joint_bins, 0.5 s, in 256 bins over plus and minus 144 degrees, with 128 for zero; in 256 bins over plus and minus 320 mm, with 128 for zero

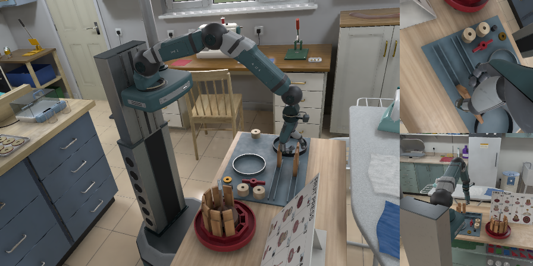R joints -13 66 69 45 158, 684 149 952, 49 35 -80, -65 -46 -61, 16, tips 15 37 125, 23 66 93, 5 69 99. Torso joints 821. Base. Camera 1039 -834 1699, -57 63 -53, 79 59 -14

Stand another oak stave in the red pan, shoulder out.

126 129 128 127 136 41 128 128 128 128 128 128 128 128 128 128 128 128 128
